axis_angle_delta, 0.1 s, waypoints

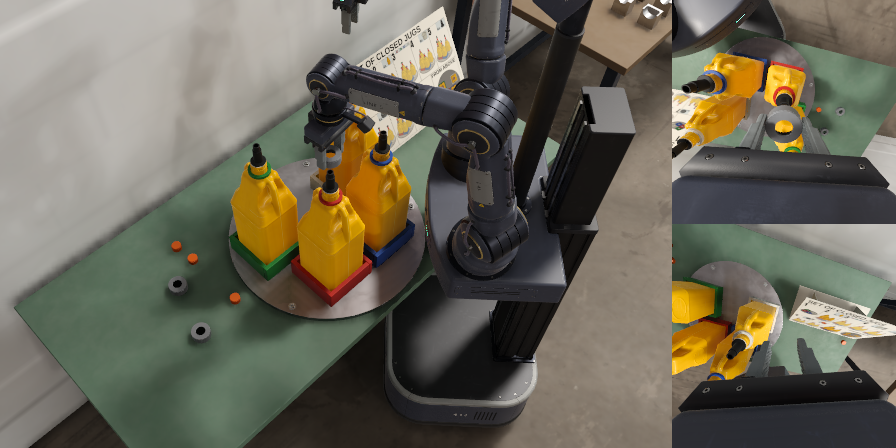R 387 -353 491, 0 0 -100, -36 -93 0, 37. L 413 68 476, 0 0 -100, 58 82 0, 48. Base. Camera 346 1067 1620, 3 -58 -81, -100 -5 0

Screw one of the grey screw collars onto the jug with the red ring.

right position: 0.0 -0.1 0.0; rotation: 0.61 -0.79 -0.04 0.4
left position: 0.0 -0.1 -4.5; rotation: 0.00 0.00 1.00 12.2; gripper: 3.9
base: 0.0 0.0 0.1
